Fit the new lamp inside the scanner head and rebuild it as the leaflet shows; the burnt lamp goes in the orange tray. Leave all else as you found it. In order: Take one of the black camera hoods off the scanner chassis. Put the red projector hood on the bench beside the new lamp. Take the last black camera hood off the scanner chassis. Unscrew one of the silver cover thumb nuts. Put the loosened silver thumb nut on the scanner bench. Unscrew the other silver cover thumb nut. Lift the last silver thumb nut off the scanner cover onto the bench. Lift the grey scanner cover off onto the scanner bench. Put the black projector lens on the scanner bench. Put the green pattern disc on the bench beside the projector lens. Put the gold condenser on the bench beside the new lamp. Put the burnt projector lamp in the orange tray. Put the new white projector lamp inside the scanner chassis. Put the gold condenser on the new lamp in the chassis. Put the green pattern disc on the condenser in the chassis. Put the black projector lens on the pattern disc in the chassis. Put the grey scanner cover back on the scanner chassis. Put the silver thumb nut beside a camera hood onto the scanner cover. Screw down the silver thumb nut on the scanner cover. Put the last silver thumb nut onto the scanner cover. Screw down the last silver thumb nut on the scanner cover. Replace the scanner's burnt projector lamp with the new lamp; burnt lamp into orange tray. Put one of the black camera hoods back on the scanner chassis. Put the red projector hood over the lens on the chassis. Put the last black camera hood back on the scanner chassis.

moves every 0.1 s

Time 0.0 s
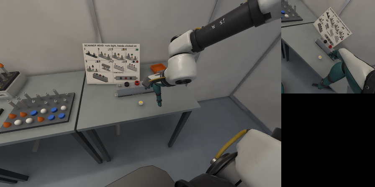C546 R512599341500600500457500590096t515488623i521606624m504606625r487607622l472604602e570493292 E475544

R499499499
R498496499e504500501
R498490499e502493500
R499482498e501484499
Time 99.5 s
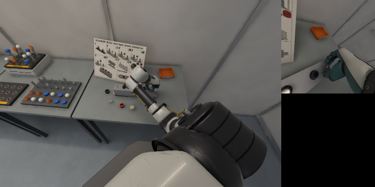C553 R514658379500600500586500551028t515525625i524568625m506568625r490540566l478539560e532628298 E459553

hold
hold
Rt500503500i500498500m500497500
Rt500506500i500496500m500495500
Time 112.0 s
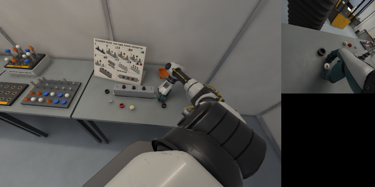C553 R538679371500600500423500437054t515513624i524582626m506581625r490540559l478541554e565604316 E459553

Rt500489500r500500502l501498504
Rt500499500r500501504l500499504
Rt500503500
Rl500500502
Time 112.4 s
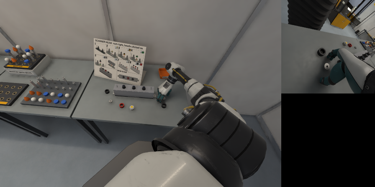C553 R538679371500600500423500437073t515502624i524590625m506590625r490541564l478539559e565604316 E459553

R500493499t500501500m501501500r500500502
R499478499500502500500r500499501
R495463500500506500500r500499501
R488452501501512500500
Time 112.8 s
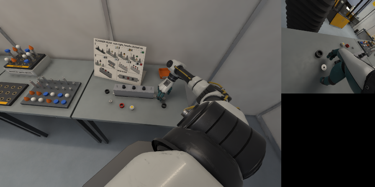C553 R538671371500600500420500439072t515503624i524590625m507590625r490540566l478539559e571599315 E459553

R479450503501518500500
R468455505500525500500m499500500
R459463506499531501500
R456474507500535501500
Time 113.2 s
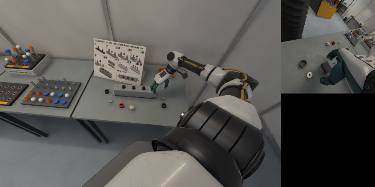C553 R526653374501600500405501469072t515503624i524590625m506591625r490540566l478539559e582581317 E459553

R458483508500537501500
R462491507501536501500
R467495506501534501500
R470498505501533501500
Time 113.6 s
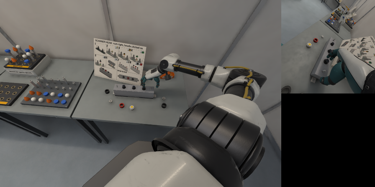C553 R511649377501600499402501519072t515503624i524590625m506591625r490540566l478539559e585580315 E459553

R471499505501533501500
R472501505501535501500
R473503506501537500500
R472505506501538500500
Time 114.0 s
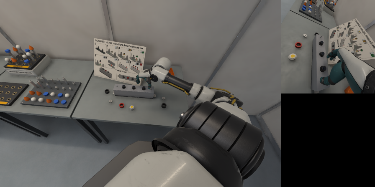C553 R500650379500600499423500564072t515503624i524590625m506591625r490540566l478539559e574605306 E459553

R473506505501538499500
R474508505501539499500
R475510504501539499500
R477515503501539499500
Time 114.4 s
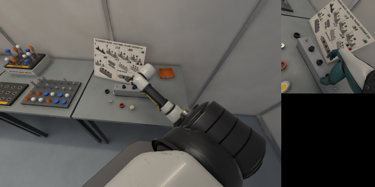C553 R490653381499600500468500595072t515503624i524590625m506591625r490540566l478539559e544627296 E459553

R481519503500538499500
R486522501500530499500
R492522500501516499500
R497518499
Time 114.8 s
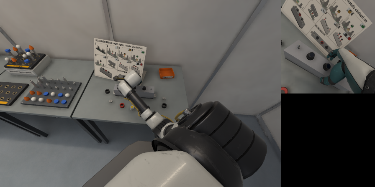C553 R484662382499600500508500600072t515503624i524590625m506591625r490540566l478539559e524631291 E459553

R500509498
R500502498
hold
R499499499
hold
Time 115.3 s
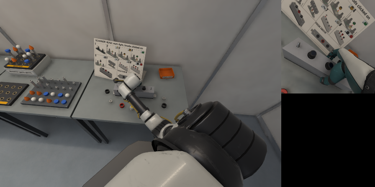C553 R484665382500600500509500600072t515503624i524590625m506591625r490540566l478539559e523631290 E459553

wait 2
Rt500506500i500494500m500495500
hold
Rt500506500i500494500m500495500
Rt500505500i500494500m500495500
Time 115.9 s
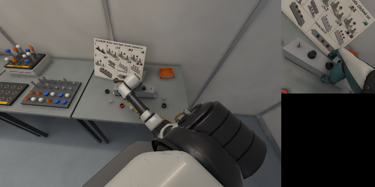C553 R484665382500600500509500600061t515509624i524584625m506586625r490540566l478539559e523631290 E459553

Rt500505500i500495500m500495500
Rt500504500i500495500m500495500
Rt500499500i500500501m500499500
Rt501513499i499494500m500495499r500500499l501500499
Rt502527495i499487498m500489497r500500497l501500497
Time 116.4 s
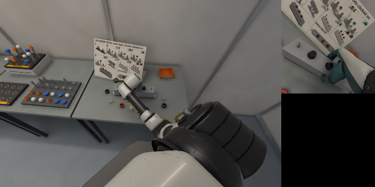C553 R484665382500600500509500600054t515512624i524581626m506581625r490540565l479539559e523631290 E459553

Rt503537491i499482496m500483495
R499491499r500500497l501500497
R499476499t503536491i498480497m500482496r500500497
R499464499l500500498
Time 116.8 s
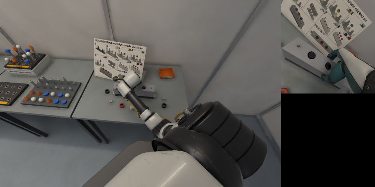C553 R484659382500600500509500600052t515513624i524580625m506580625r490540561l479539555e523631291 E459553

R500460499r500500497l500500498
R500461499
R500461499t502537490r500501497l500501498
R502463496500502500500
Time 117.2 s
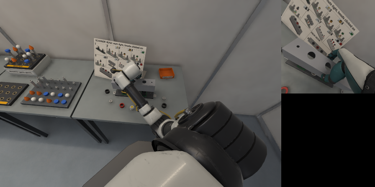C553 R484644382500600500509500600052t515513624i524580626m506580625r490540558l479540553e522629295 E459553

R506463492500506500500
R516466484500509500500t503537490r499501499l500501499
R527469476500512499500
R538477473499513499500
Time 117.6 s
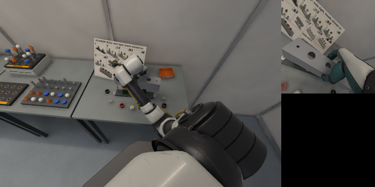C553 R493631375500600501524499597052t515513624i524580626m506580625r490541557l478541552e524628297 E459553

R546484475499514500500r500501499l500501499
R549493483500513500500
R549501493500512500500
R547507502500511500500
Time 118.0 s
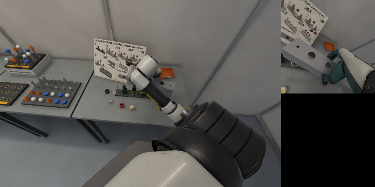C553 R513630370499600500541500591052t515513624i524580626m506580625r490542556l478542551e549624299 E459553

R544513512500510499500
R539519520500509499500
R534525527499508500500
R528529530500506500500
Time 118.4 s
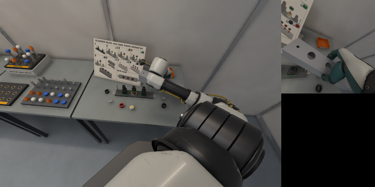C553 R529640379500600500552500585052t515513624i524580626m506580625r490542556l478542551e575606304 E459553

R523534531500505500500
R518537529500505500500
R513542526501504500500
R508543520
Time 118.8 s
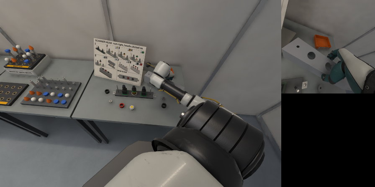C553 R537657391499600499557501582052t515513624i524580626m506580625r490542556l478542551e569611303 E459553

R503539511501501499500
R500529504
R498515500
hold
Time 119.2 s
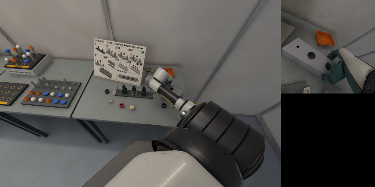C553 R538668393500600500558500582052t515513624i524580626m506580625r490542556l478542551e561618301 E459553

R499499499t504537490m499482495r500501499
hold
hold
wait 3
R498499500
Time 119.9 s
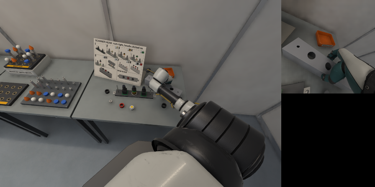C553 R538668393500600500558500582052t515513624i524580626m506580625r490543556l478542551e561618300 E459553

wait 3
Rt502523496i499488499m500489498
Rt500504500i500498500m500498500
R499500499t500498500i500502500m500502500
Rt500496500i500503500m500503500
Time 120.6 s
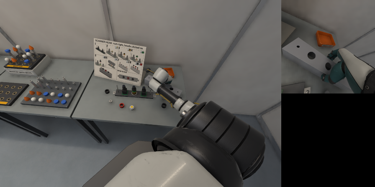C553 R537668394500600500558500582055t515512624i524582626m506582626r490543556l478542551e561618301 E459553

Rt500491500i500507500m500507500r500499501l500499501
R500499499t500491500i500509500m500509500r500499502
Rt500496500i500504500m500505500r500498506l501498505
Rm500500499r500499504l501499503
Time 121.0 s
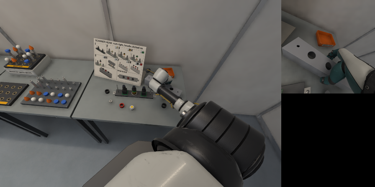C553 R537669393500600500558500582072t515503624i524590626m506590626r490541558l478541553e561618300 E459553

Rt500502500m500498500l501499506
R499497499r500498503
R498492500r500498503l500499504
R496480502500498500500r500499503
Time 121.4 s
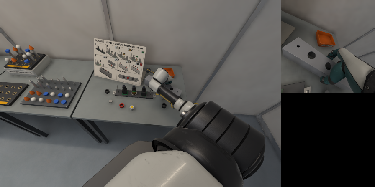C553 R537668393500600500558500582069t515505624i524589626m506588625r490539563l479539559e561618301 E459553

R489469504500495500500
R478463505501492500500r500501501
R466465502501490499500r500501501
R458470493501488499500r500501501
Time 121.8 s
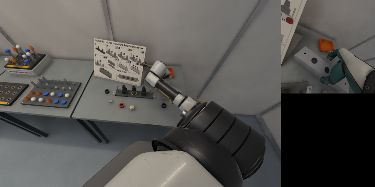C553 R529654395500600501549499587069t515505624i524589626m506588626r490540565l478539560e559617304 E459553

R455477483501488499500r500500501
R455483475501487500500r500500501
R455489472500487500500
R455495472499488500500
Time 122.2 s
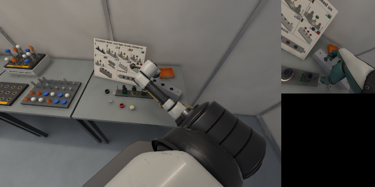C553 R510647386501600503532497595069t515505624i524589626m506588626r490540566l478539560e548624299 E459553

R453501477499489500500
R451510485499489501500
R454518495498490501500
R462526504498491500500
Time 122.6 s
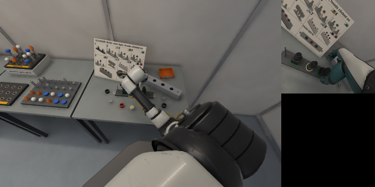C553 R491651380500600501517499599069t515505624i524589626m506588626r490540566l478539560e528631292 E459553

R473529508499493500500
R487528506500496501500
R496521502501498501500
R500511499
